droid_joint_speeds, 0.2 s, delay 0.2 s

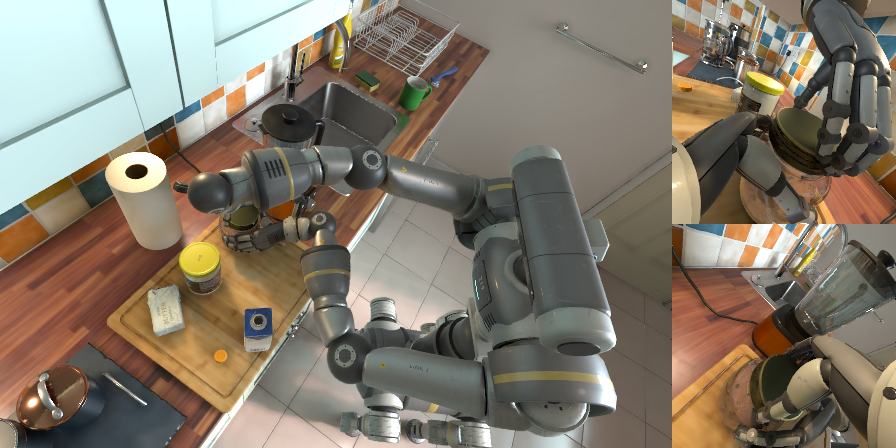R joints 115 5 -110 38 -93 114 -42, 716 -161 134, 0 0 -100, -38 -92 0, 72, tips 14 -1 106, 19 83 106, 4 84 105, -10 83 102, -24 79 90. L joints 78 -5 -80 76 -11 -89 160, 707 -157 84, 79 -46 -40, -50 -87 0, 81, tips 12 19 99, 17 -95 101, 4 -93 104, -10 -91 101, -23 -87 86. Torso joints 216. Camera 590 313 820, -13 -58 -81, -97 -8 21

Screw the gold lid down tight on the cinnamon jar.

[0.00, 0.00, 0.00, 0.01, 0.00, 0.00, 0.01, 0.30, 0.000, 0.000, 0.000, 0.000, 0.000, 0.000, 0.000, 0.000, 0.000, 0.002, 0.005, -0.004, 0.000, 0.000, 0.000, 0.00, 0.00, 0.00, 0.01, 0.00, 0.00, 0.00, 0.00, 0.003, 0.008, -0.004, 0.000, 0.000, 0.000, 0.000, 0.000, 0.000, 0.000, 0.000, 0.000, 0.000, 0.000, 0.000, 0.000]
